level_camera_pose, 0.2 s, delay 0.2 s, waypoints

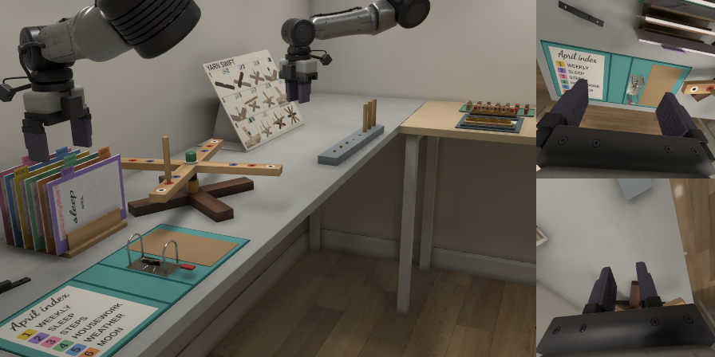R 76 316 1638, 0 100 -1, 73 0 -68, 30. L -371 280 1034, 0 100 0, 44 0 90, 94. Base. Camera 518, -1 32 95, 100 2 0
R519579660500600499573500432030 L407570508500600500544500590094 B500500500

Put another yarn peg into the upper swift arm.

R527581670500600500568500426030 L407570509500600500544500590094
